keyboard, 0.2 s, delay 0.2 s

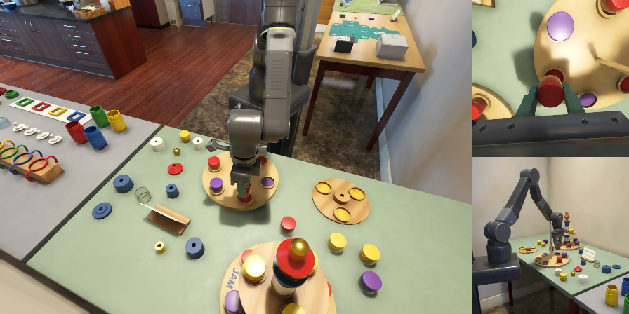R 9 534 396, -1 100 0, 22 0 98, 40. Base. Camera 626, -2 72 70, 100 3 0

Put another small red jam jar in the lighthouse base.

> f1 x11
